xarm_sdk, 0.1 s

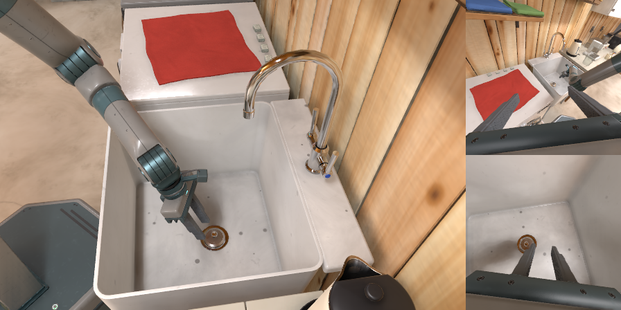R 273 -599 173, 16 -33 -93, -90 -43 0, 41. L 556 83 735, -1 -80 -60, -93 -21 31, 128. Camera -120 -967 1071, 55 38 -75, 59 -81 2
right.set_servo_cartesian([273.2, -599.0, 173.2, 179.8, -21.5, -64.2])
right.set_gripper_position(275)
left.set_servo_cartesian([555.9, 83.5, 735.5, 153.0, -47.4, -56.4])
left.set_gripper_position(850)

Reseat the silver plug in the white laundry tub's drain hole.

finish()
